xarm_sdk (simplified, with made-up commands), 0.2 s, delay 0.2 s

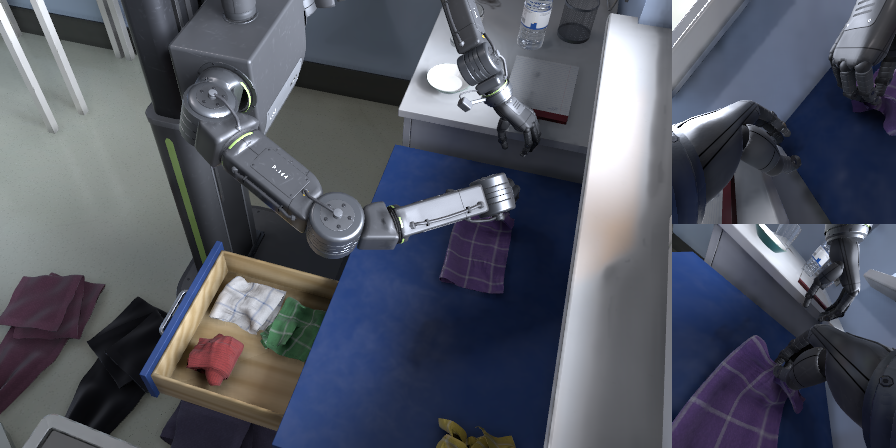R 591 -37 170, 1 13 -99, 10 99 13, 0, tips 14 38 102, 18 49 106, 4 45 104, -11 42 102, -24 44 92. L 610 99 221, 10 -2 -99, -96 25 -10, 29, tips 13 -18 105, 18 -60 105, 3 -60 105, -11 -60 102, -23 -62 92. Base. Camera 606 -992 1217, -23 60 -77, 95 32 -3
right.set_servo_cartesian([590.9, -36.9, 170.4, 172.4, 0.1, 174.2])
right.set_gripper_position(0)
right.move_thumb(14.4, 37.5, 102.1)
right.move_index(18.1, 49.1, 105.7)
right.move_middle(4.0, 45.4, 104.1)
right.move_ring(-10.7, 41.9, 102.2)
right.move_little(-23.5, 43.7, 91.8)
left.set_servo_cartesian([609.8, 99.5, 221.1, -174.1, 0.1, -104.8])
left.set_gripper_position(308)
left.move_thumb(12.9, -18.3, 104.5)
left.move_index(17.6, -60.1, 105.4)
left.move_middle(3.4, -60.1, 105.0)
left.move_ring(-10.5, -60.3, 102.3)
left.move_little(-23.2, -62.4, 91.5)
base.move(0.0, 0.0, 0.0)

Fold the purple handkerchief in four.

right.set_servo_cartesian([591.1, -58.7, 186.3, 168.8, 0.0, 174.2])
right.move_thumb(15.0, 50.1, 96.3)
right.move_index(16.8, 36.7, 100.9)
right.move_middle(3.7, 42.4, 102.6)
right.move_ring(-10.7, 41.8, 102.2)
right.move_little(-23.4, 44.3, 91.8)
left.set_servo_cartesian([608.9, 94.9, 221.3, -174.1, 0.1, -104.8])
left.set_gripper_position(311)
left.move_thumb(12.5, -17.8, 104.6)
left.move_middle(3.0, -60.6, 105.8)
left.move_little(-23.1, -62.4, 91.5)
base.move(-0.2, -0.1, 0.0)
